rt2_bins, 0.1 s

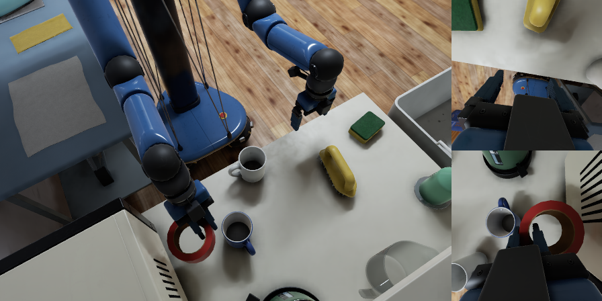R 793 -233 134, 50 6 -87, 13 -99 0, 26. L 648 190 92, 0 0 -100, 0 -100 0, 94. Camera 983 -225 859, -43 17 -89, 49 87 -7

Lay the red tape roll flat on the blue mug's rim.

0 132 145 132 128 128 128 255 128 128 128 128 128 128 0
